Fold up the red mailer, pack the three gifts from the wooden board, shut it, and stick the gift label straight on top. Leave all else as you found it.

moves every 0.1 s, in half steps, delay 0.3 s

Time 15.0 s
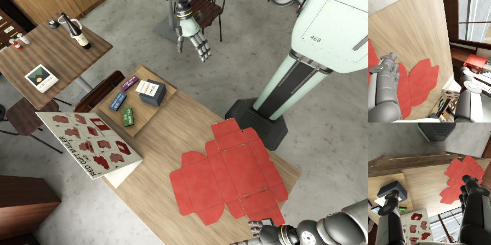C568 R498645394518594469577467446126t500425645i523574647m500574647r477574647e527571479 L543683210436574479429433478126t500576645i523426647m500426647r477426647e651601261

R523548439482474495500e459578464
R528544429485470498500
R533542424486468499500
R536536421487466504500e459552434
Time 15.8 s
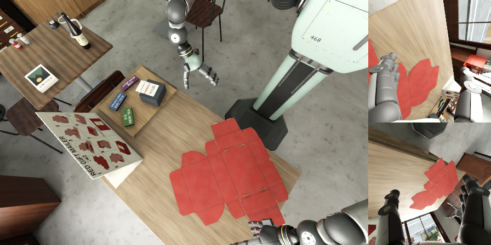C568 R508666366540583460588454492126t500425645i523574647m500574647r477574647e511602465 L543683210436574479429433478126t500576645i523426647m500426647r477426647e651601261

R530514438496462517500e469490409
R525510445498462518500e476480411
R517506450500462521500e482474408
R508502458503464524500e489462413
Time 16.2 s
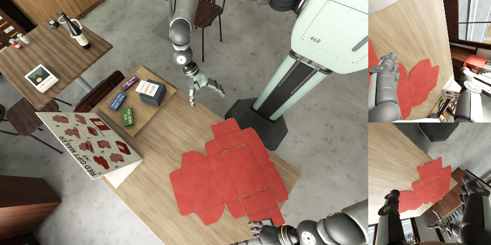C568 R515671350543585469590462521126t500425645i523574647m500574647r477574647e503605446 L543683210436574479429433478126t500576645i523426647m500426647r477426647e651601261

R503500465503466524500e491458422
R494494470503468527500e501452426
R487492477504470526500e503446435
R481492482506474524500e507450439
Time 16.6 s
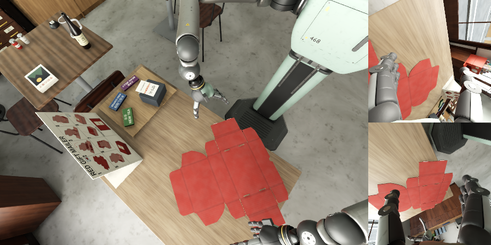C568 R517673340536591482585476547126t500425645i523574647m500574647r477574647e499598428 L543684210436574479429433478126t500576645i523426647m500426647r477426647e651601261

R478486485506478524500e510452448
R476484489506480524500e512454451
R474482492506482522500e513458458
R475482493505486520500e515462462
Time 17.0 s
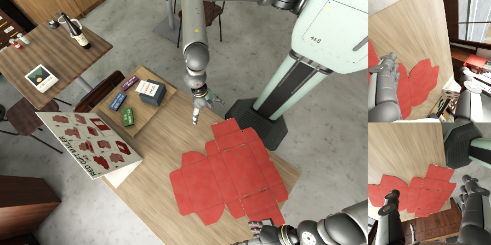C568 R513671334522597491576488564126t500425645i523574647m500574647r477574647e500587415 L543683210436574479429433478126t500576645i523426647m500426647r477426647e651601261

R478484496505488517500e513468469
R482484498505490514500e511474474
R486486499504492510500e509480481
R490492501501496507500e508486485
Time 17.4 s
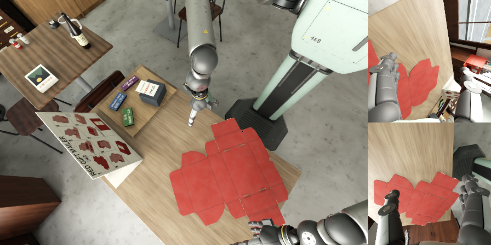C568 R506668332507600497568497573126t500425645i523574647m500574647r477574647e502578407 L543683210436574479429433478126t500576645i523426647m500426647r477426647e651601261

R497494500501498504500e505494487
R501496501
R501498501
hold
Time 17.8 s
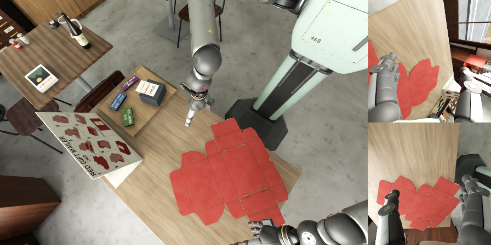C568 R503666332500600500564500576126t500425645i523574647m500574647r477574647e504573404 L543683210436574479429433478126t500576645i523426647m500426647r477426647e651601261

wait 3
R504498502
hold
R503496503
hold
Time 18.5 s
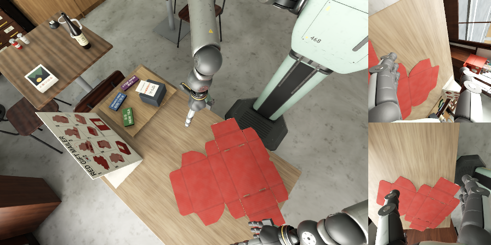C568 R503666332500600500564500577126t500425645i523574647m500574647r477574647e504573403 L543683210436574479429433478126t500576645i523426647m500426647r477426647e651601261

hold
R506506497494506508500e501496499
R507516493488514516500e503490503
R509522492485520522500e500498500
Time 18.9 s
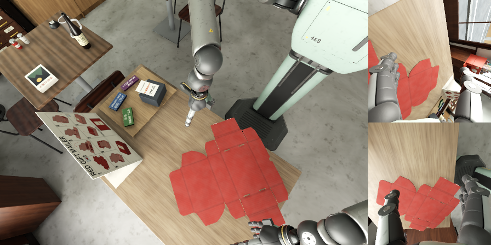C568 R503665332500600500564500577126t500425645i523574647m500574647r477574647e504573403 L543683210436574479429433478126t500576645i523426647m500426647r477426647e651601261

R511528488480524526500e499508493
R511532485479528530500e498516483
R511532485477528531500e503518465
R509532483477528531500
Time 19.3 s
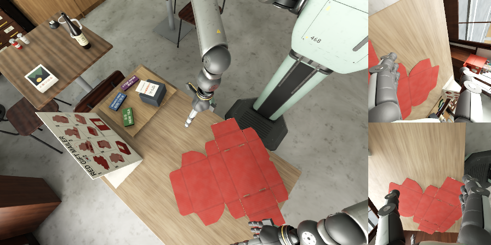C568 R504669330486599492572515568126t500425645i523574647m500574647r477574647e504571404 L543683210436574479429433478126t500576645i523426647m500426647r477426647e651601261

R512534484477528531500
R511532485477528531500
R509530486479526530500
R511526488483522526500
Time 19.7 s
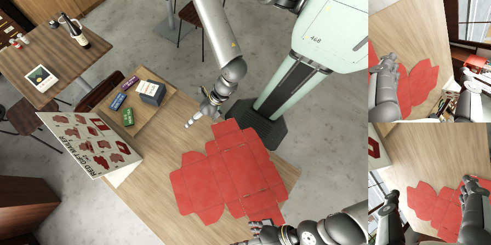C568 R505677326460590482577543547126t500425645i523574647m500574647r477574647e505575398 L543683210436574479429433478126t500576645i523426647m500426647r477426647e651601261

R508518490488516519500e538514425
R503508497492508510500e528504453
R501500501496504504500
hold
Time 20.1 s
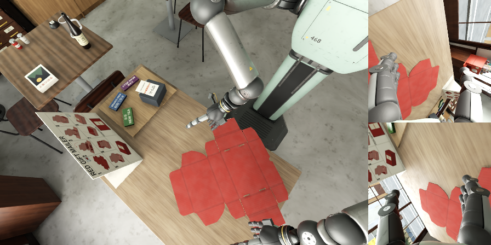C568 R507683322439577479572564526126t500425645i523574647m500574647r477574647e511581380 L543683210436574480429433478126t500576645i523426647m500426647r477426647e651601261

R500500503
R500502503 L501500501
R501514501 L503514500
R501530501 L503528500
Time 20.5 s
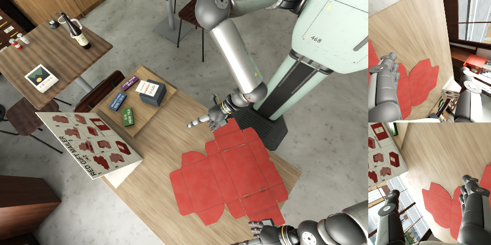C568 R507684322436574479571567522126t500425645i523574647m500574647r477574647e514580374 L543683210436574479429433478126t500576645i523426647m500426647r477426647e651601261

R500546500 L504540499
R497554500500498500500 L504550499
R500554503 L504550499500498500500
R500548503 L503544500
